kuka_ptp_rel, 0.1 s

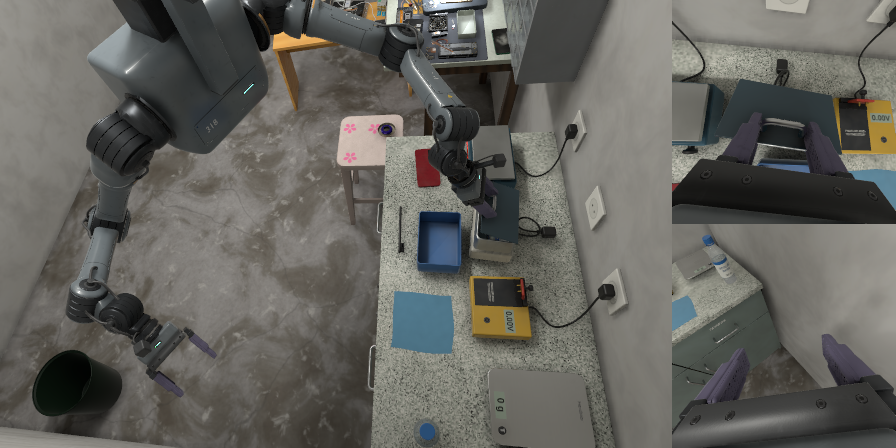R joints -33 20 59 126 -66 -23 -128, 331 -528 214, 78 -5 -63, -4 -100 3, 94. L joints 65 27 -68 71 -66 -53 -44, 683 223 182, 52 22 -82, 39 -92 0, 57. Torso joints 585. Base. Camera 821 -385 1148, -40 31 -86, 80 58 -16

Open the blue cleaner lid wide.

L: PTP_REL {A1 0.41, A2 0.03, A3 0.23, A4 -0.43, A5 -0.06, A6 0.47, A7 -0.52}
L: GRIP(52.7)
